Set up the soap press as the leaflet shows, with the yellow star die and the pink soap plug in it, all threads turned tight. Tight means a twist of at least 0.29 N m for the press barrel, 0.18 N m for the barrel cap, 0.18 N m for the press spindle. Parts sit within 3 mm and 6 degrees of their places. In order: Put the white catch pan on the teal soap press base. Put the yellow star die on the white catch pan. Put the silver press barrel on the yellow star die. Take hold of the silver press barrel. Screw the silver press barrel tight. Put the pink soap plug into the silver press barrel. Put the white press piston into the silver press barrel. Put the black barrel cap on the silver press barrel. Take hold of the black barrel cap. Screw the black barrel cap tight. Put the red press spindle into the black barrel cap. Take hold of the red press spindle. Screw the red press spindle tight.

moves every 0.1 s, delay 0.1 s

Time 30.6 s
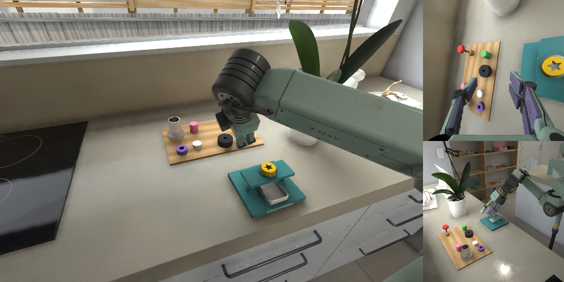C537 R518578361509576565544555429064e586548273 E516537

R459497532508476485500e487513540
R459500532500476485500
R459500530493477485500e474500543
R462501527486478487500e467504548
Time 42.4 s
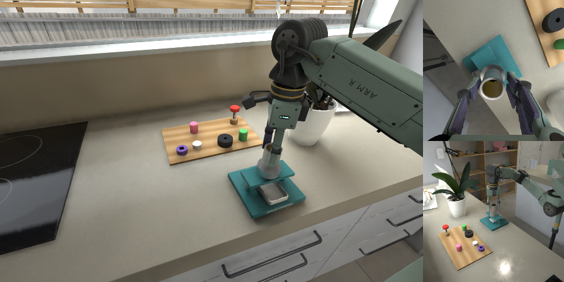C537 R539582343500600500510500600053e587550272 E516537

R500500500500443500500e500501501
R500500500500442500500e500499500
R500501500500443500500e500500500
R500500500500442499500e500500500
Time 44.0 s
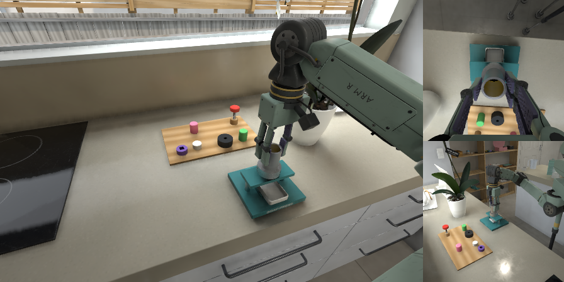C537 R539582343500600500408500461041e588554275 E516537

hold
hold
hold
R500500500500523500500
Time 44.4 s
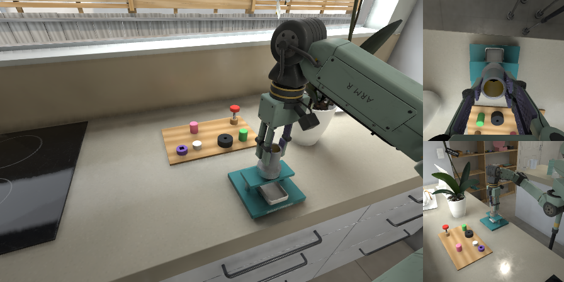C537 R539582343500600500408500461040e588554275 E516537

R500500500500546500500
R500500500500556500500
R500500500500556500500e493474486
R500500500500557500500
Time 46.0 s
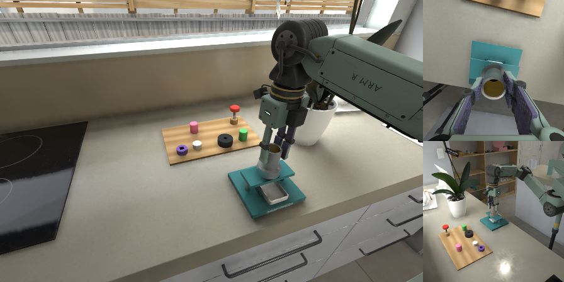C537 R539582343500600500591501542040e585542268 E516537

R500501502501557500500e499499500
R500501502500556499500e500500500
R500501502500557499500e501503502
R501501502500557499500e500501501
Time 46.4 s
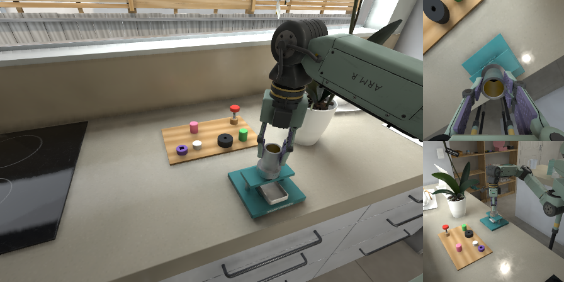C537 R539582343500600500592500461040e585542268 E516537

R501501501501556500500e500499499
R501501501501557499500e500500500
R501501501500557499500e501501501
R501501501500557500500e501502501
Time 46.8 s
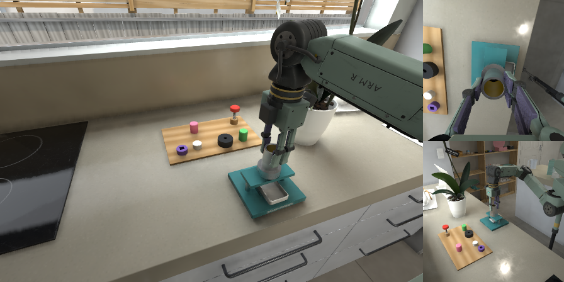C537 R539582343500600500533500406040e585542268 E516537

R501501501500556500500e497493496
R501501501500556500500e497494497
R501501501500554500500e497493496
R501501500500534500500
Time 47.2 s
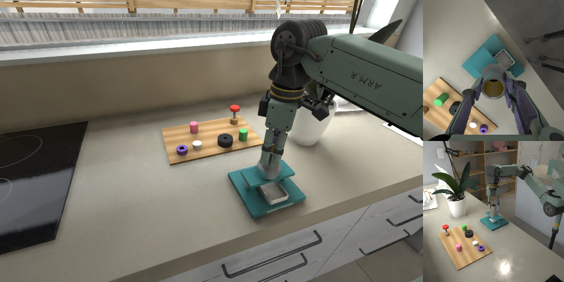C537 R539582343500600500454500411040e584540267 E516537

hold
hold
hold
R500500500500500499530
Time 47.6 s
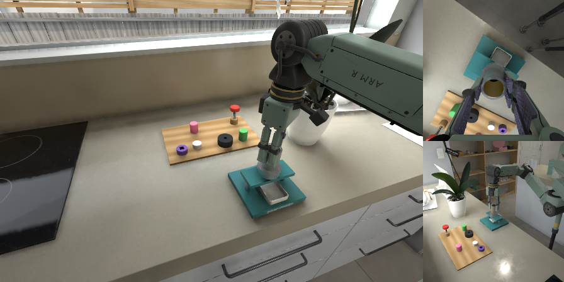C537 R539582343500600500437500422040e583538266 E516537

hold
R500500500500500500500
hold
hold
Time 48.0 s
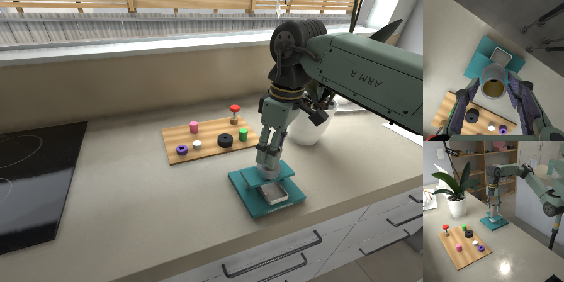C537 R539582343500600500437500422061e583538266 E516537

hold
hold
hold
R500501500500488500500
R500502500500466500500
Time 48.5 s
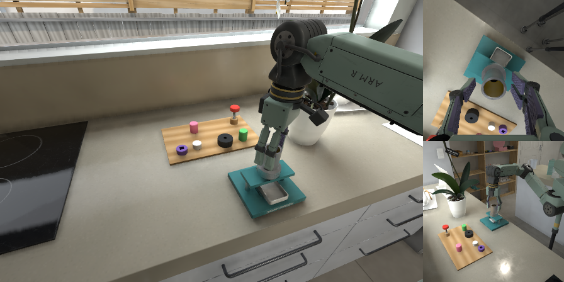C537 R539582343500600500437500422071e583538266 E516537

R500503500500450500500e510526513
R500504501500444500500
R500504501500444500500
R500503500500444500500e504514507
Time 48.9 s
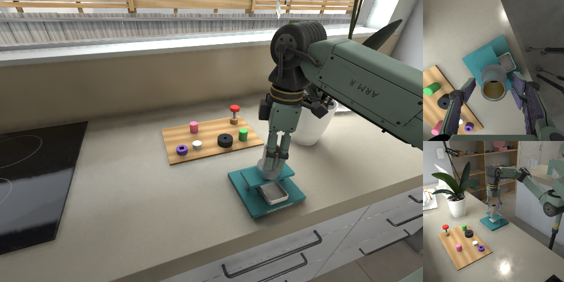C537 R539583343500600500496500400071e587547270 E516537

R499503500500444500500e502507503
R500503500500443500500e500500500
R500503500500444500500e500500499
R500503500500443500500e501501498
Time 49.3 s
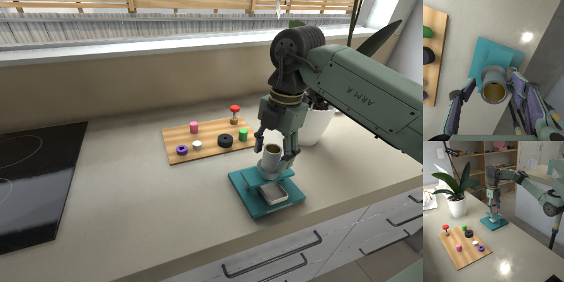C537 R539585343500600500570500429071e588552272 E516537

R500503500500444500500e500499499
R500503500500444500500e500500500
R500503500500443500500e500499499
R500504500500444500500e501505502
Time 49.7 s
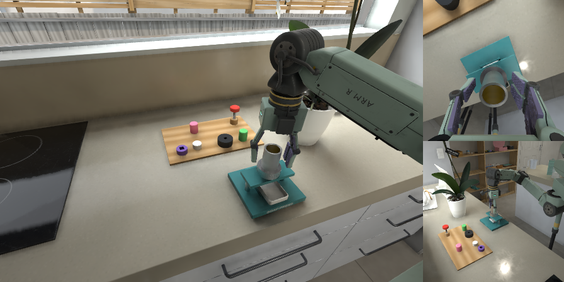C537 R539586343500600500600500504071e588552272 E516537

R500503499500444500500e501502500
R500503500500443500500e501501499
R500503500500444500500e500500500
R500504500500444500500e500499498
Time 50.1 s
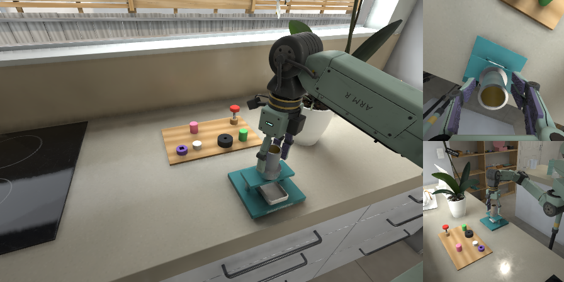C537 R539588343500600500565500576071e588553272 E516537

R500503500500445500500e501503500
R500503500500443500500e500501500
R500503500500444500500e501503501
R501503500500444500500e500499499
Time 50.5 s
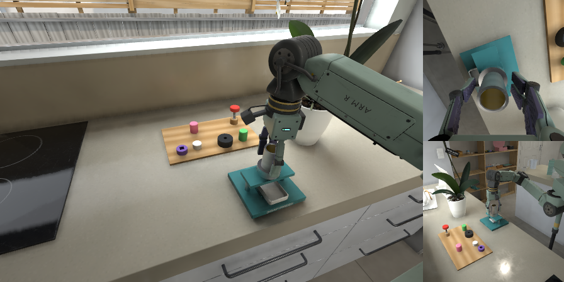C537 R539589343500600500487500599071e588553272 E516537

R500503500500445500500e501503501
R500503500500445499500e500501500
R500503500500444500500e500499499
R500503500500443500500e500499499
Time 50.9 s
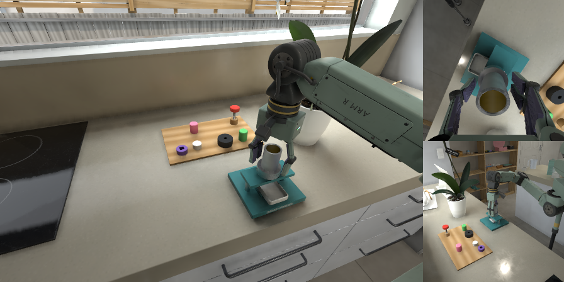C537 R539590343500600500419500559071e589554272 E516537

R500503500500444500500
R500504500500443500500e502511505
R500503500500457500460e500499499
R500501500500479500460
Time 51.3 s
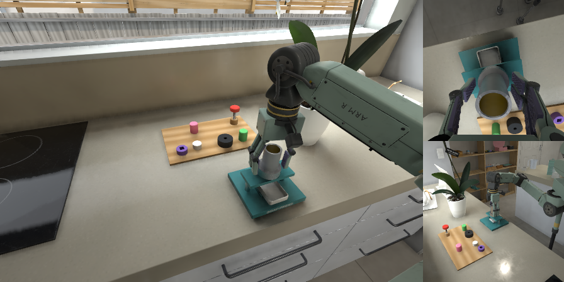C537 R539592343500600500402500478071e589557273 E516537

R500499500500494500460
R500500500500500500460
R500500500500501500460
R500500500500500500490
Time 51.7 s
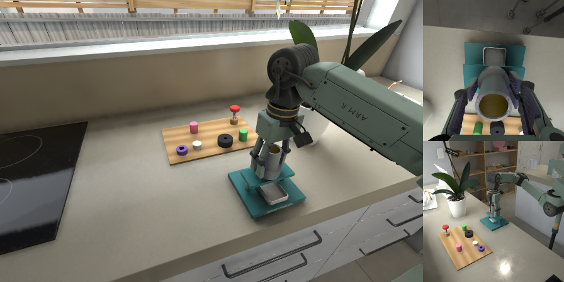C537 R539592343500600500408500460059e589556272 E516537

R500500500500500500490
R500500500500500500490
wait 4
R500500500500522500500
R500500500500544500500e495480491
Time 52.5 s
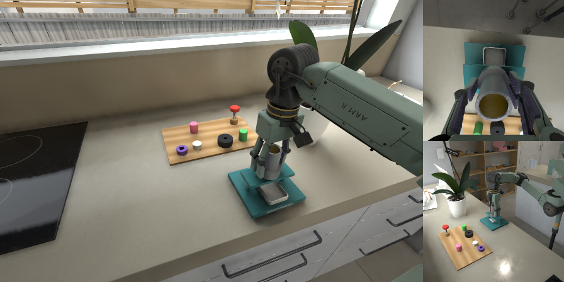C537 R539592343500600500407500463059e589556272 E516537

R500500500500553500500
R500500500500554500500
R500500500500554500500e497490496
R500500500500554500500e497493498
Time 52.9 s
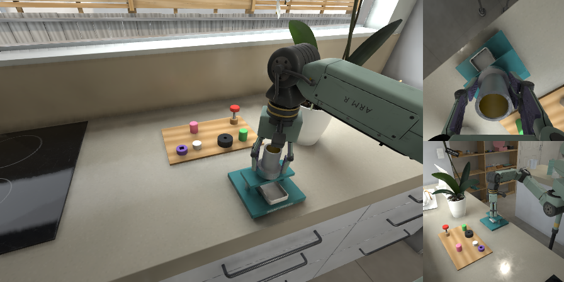C537 R539592343500600500408500539059e587547268 E516537

R500500500500554500500e499499501
R499500500500554499500e500500501
R499500501500554500500e500501502
R499500501500554500500e498496500
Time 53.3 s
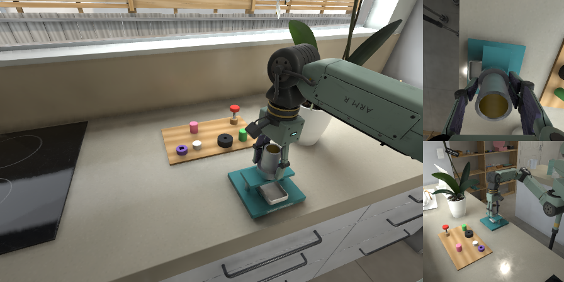C537 R539592343500600500463500593059e587546268 E516537

R499500501500554500500e499498500
R499500501500555500500e501503502
R499500501500555500500e501502501
R499500501500554500500e501503502
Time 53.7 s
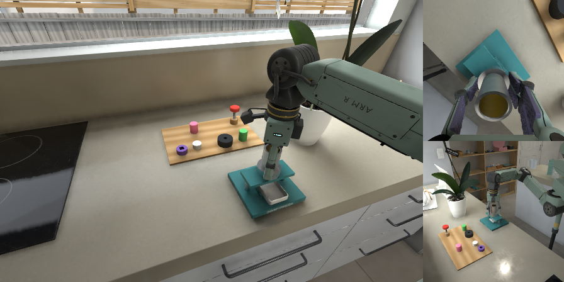C537 R539592343500600500541500591059e587546268 E516537

R500500502500554500500e499498500
R500500502501554500500e500500500
R500500502501554500500e500500500
R500500502501554500500e500502501
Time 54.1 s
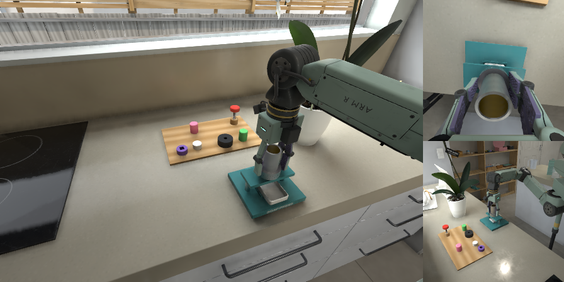C537 R539592343500600499594500535059e587546268 E516537

R500500502501554500500e499498499
R500500502501555500500e499499500
R500500502501554499500e501501501
R501500502500554499500e500500501
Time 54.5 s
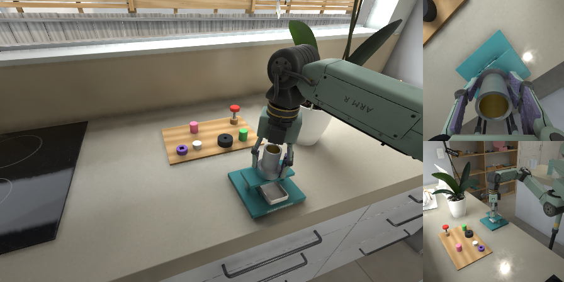C537 R539592343499600500591500458059e587546267 E516537

R501500502500554500500e501503502
R501500501500554499500e499497499
R501500501500554499500e499498500
R501500501500553499500e499498500
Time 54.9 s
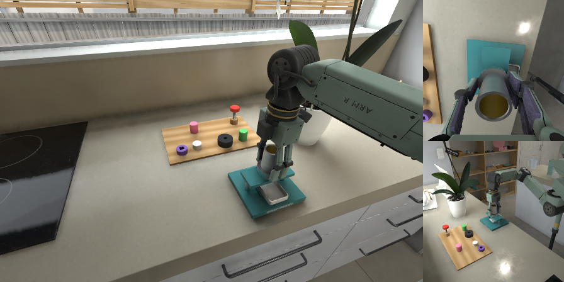C537 R539593343500600500534500406059e587546268 E516537

R501499501500546500500e501504502
R501499501500538500500e500501501
R500500501500535500500
R498500501501533500500
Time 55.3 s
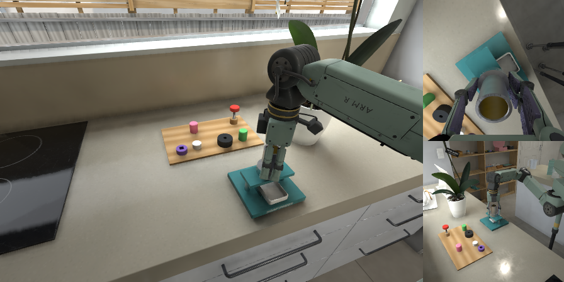C537 R539592343500600500471500404059e587546268 E516537

R499499501500522500500
R500499501500509500500
hold
hold
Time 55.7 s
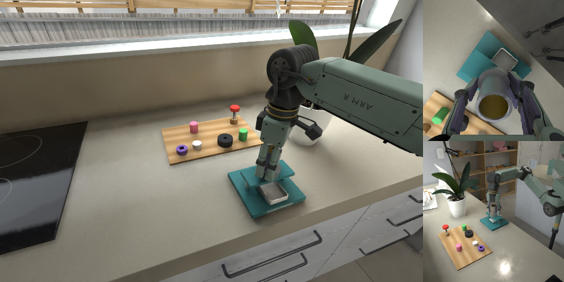C537 R539592343500600500449500414059e585542266 E516537

R500499501500501500517
hold
hold
hold
hold
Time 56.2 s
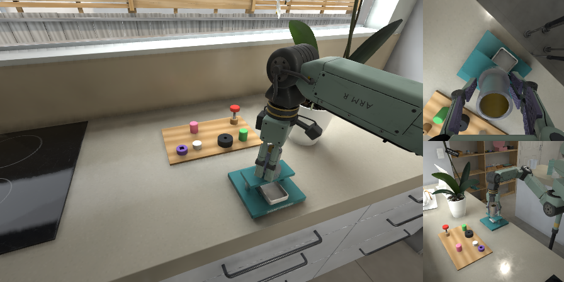C537 R539592343500600500448500415070e585542266 E516537

hold
hold
hold
R500489500500500500477
R500477500
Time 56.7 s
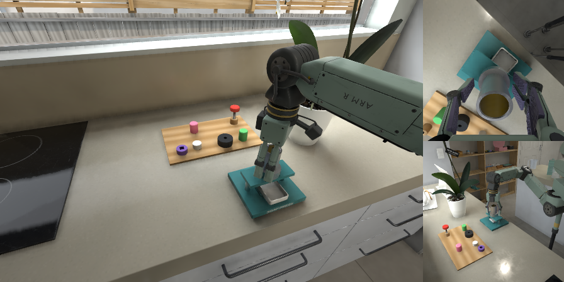C537 R539592343500600500448500415076e585542266 E516537

R500469499
R499467500e494490501
R500466500
R499468501501499500500
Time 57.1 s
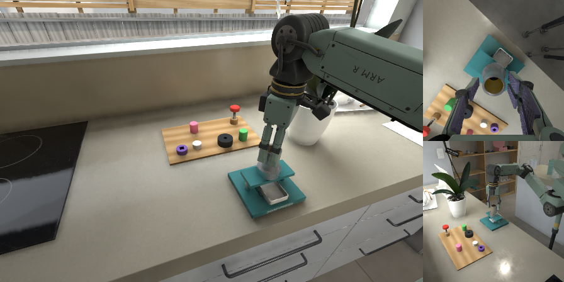C537 R539579343500600500448500415054e583538266 E516537

R497472504505496498500
R494479507511493496500e498496497
R490486512517489493500e507511501
R487489516521486491500e509514501
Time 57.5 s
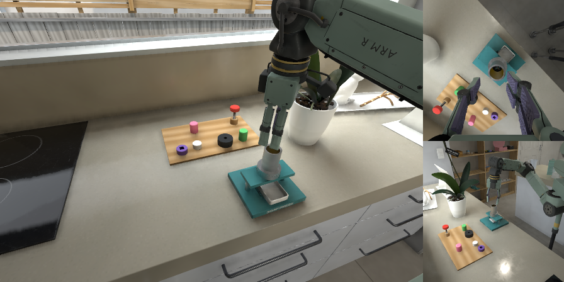C537 R538568346504599512455512412053e581534266 E516537

R485492519522483489500e507511499
R483494520523482487500e509518505
R482497521522482486500e508519509
R481499522520481485500e507521514
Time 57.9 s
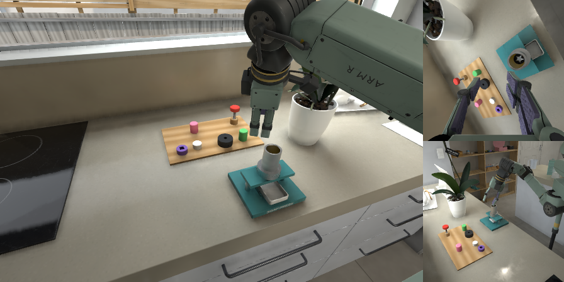C537 R531565353513589545482546413053e584541267 E516537

R479500524518480483500e504520519
R477502525515479482500e500513518
R475505527511479481500e495505519
R473506527507478480500e493511528
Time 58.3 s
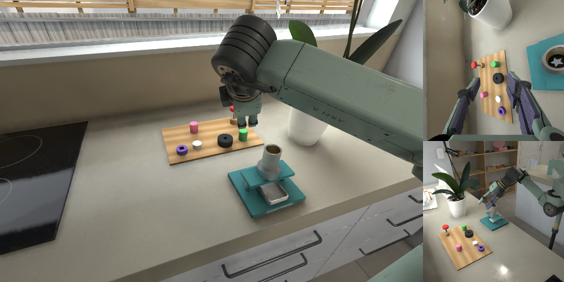C537 R522565364516571569520566427053e585548274 E516537

R472508529503478480500e489509532
R472510530499478480500e485501529
R472511529496478480500e482503532
R471512529493478480500e481508536
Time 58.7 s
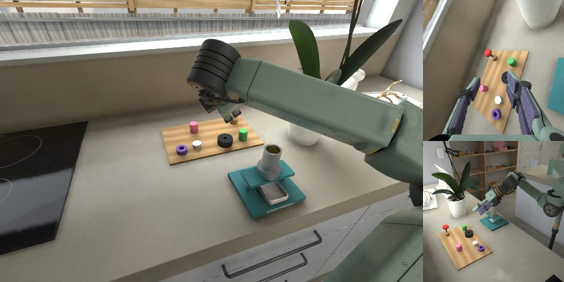C537 R510568376512565575560556443053e581550286 E516537

R472515529491478481500e479506534
R472516529492477481500
R472518528493477482500
R472519528495477482500
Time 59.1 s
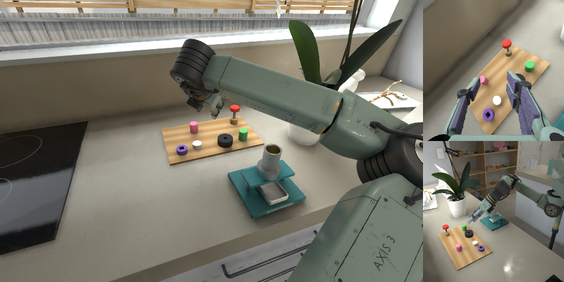C537 R497575388507570571588529463053e571551300 E516537

R474522527497478483500
R477524524500480484500
R483524518501485488500
R490521511502491493500
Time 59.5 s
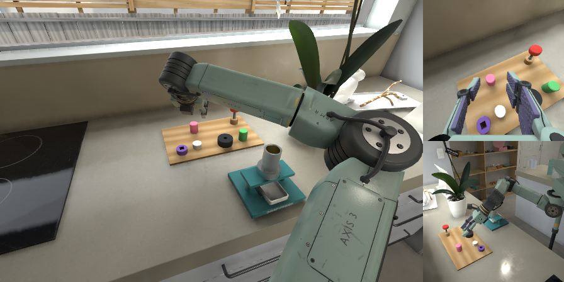C537 R487584399503571570600504491053e562552309 E516537

R496513505
R499505501
R500500500500500500500
hold
R500502501
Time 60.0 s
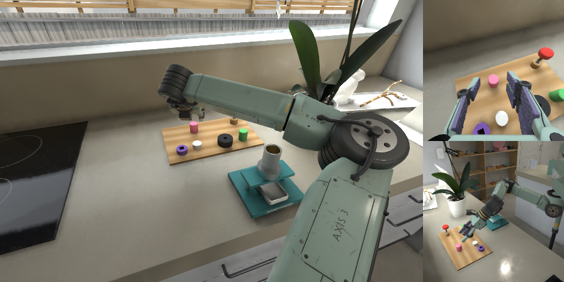C537 R485589401503570571600500496053e561554311 E516537

R500511507
R501520513
R501524515
R500521513
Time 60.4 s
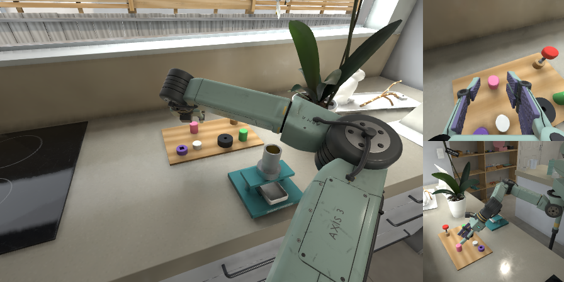C537 R485593404503570571600500496053e560556313 E516537

R500518509
R501512507
R501506504
R500502501
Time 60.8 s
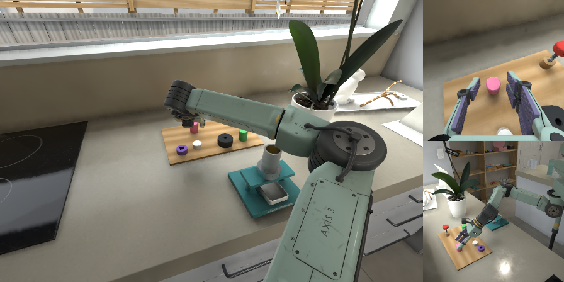C537 R485601408503570571600500496053e559561315 E516537

hold
hold
R500500500500500500460
R500500500500500500460
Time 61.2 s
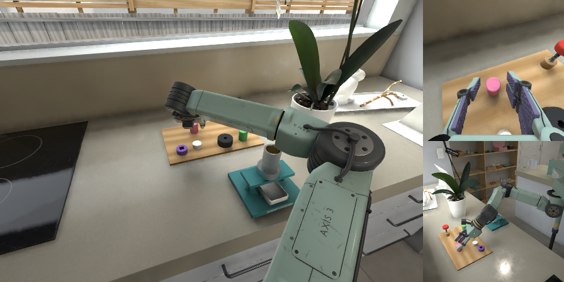C537 R485601408503570571600500496053e559561315 E516537

R500500500500500500460
R500500500500500500460
R500500500500500500461
hold
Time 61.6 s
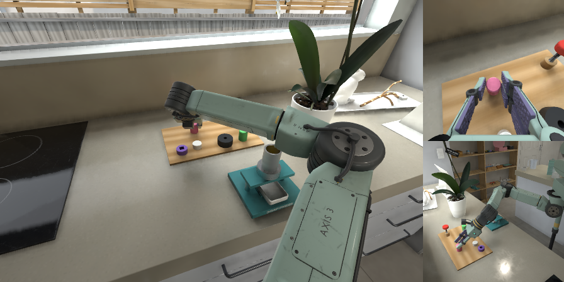C537 R485601408503570571600500496030e559561315 E516537

hold
hold
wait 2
R501493498
R503486494
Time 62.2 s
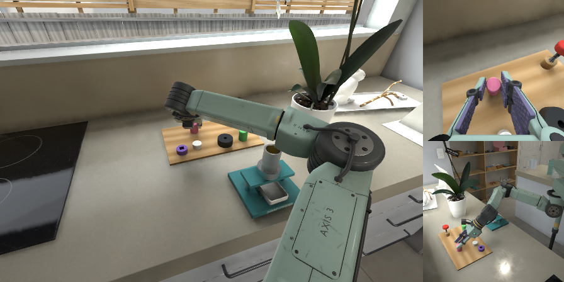C537 R485601408503570571600500496029e559561315 E516537

R509481484500502500500
R516480473500503500500
R522478462500504500500
R525477454499504500500
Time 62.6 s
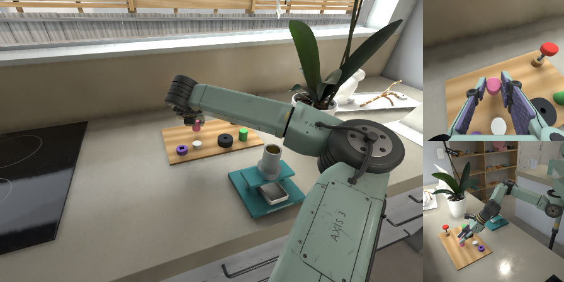C537 R489594402504570571600500494029e563557311 E516537

R528476450499505500500
R528477451499505500500e526496468
R528478451499505500500e525505470
R528479451499505500500e523503468
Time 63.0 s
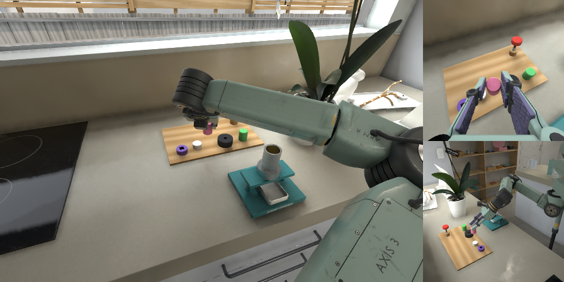C537 R500584382508570571599500488029e575552297 E516537

R528479450499505499500e522498464
R528478449499505499500
R528480450499505500500
R530480449499505500500e517495451
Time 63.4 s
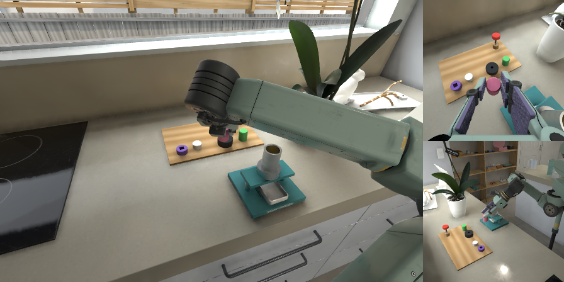C537 R512575361513570570598500482029e584553282 E516537

R529481450499505500500e515496450
R529481449499505500500
R527484451499505500500
R525487456499505500500e507504453
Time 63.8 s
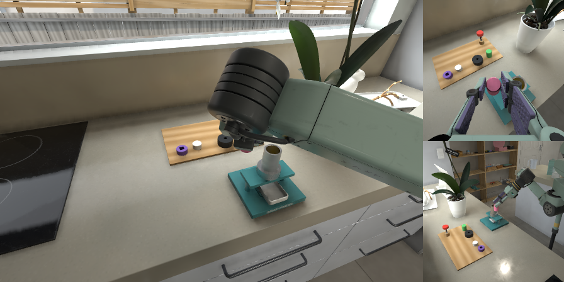C537 R524567339517570569597500475029e591553261 E516537

R519492467e502498453
R513497477499502500500e499496459
R507500488e498496475
Re499499492
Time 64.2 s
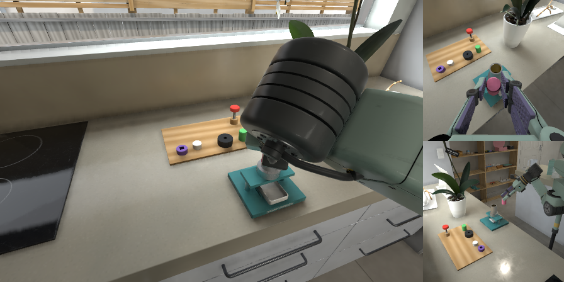C537 R532563325521570568596500470029e593553243 E516537

hold
hold
R504500512
R508500524
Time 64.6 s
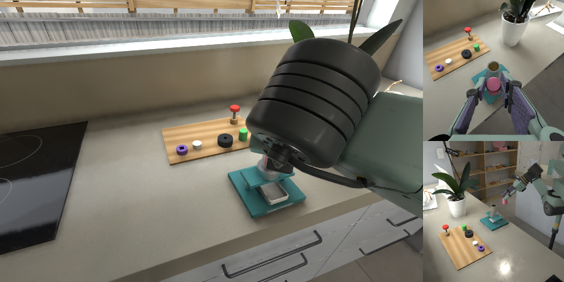C537 R533563324521571567595500470029e593553240 E516537

R510500531
R510501532501500499500
R509504529
R507507523
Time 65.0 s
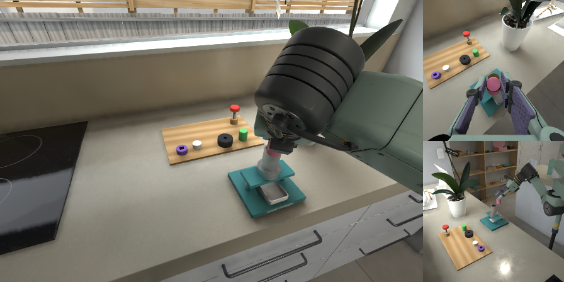C537 R537563335521571567595500470029e593552246 E516537

R505509513
R502511504
R500511500
R499510500
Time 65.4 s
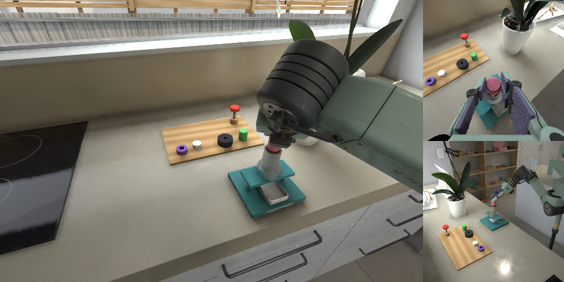C537 R539567342522570568595500470029e593554248 E516537

R500510500
R500509500
R500505500
hold
